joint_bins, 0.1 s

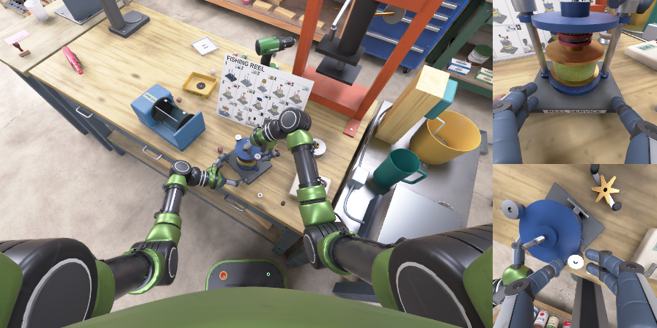R joints -9 10 97 46 -90 112, 524 -55 1042, 2 13 -99, -10 -99 -13, 31, tips 0 -24 146, 12 24 146, -12 24 146. L joints 1 5 66 66 -88 -6, 527 31 934, 56 -70 -45, -80 -60 -8, 109, tips 0 64 145, 12 -63 147, -12 -62 146. Torso joints 816. Base. Camera 94 -3 1802, 46 -1 -89, -2 -100 0

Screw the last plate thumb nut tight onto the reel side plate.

128 128 128 128 128 127 62 128 128 128 128 128 128 128 128 128 128 128 128 128 128 128 221 128 128 128 128 128 128 128 128 128 128 128 128 128
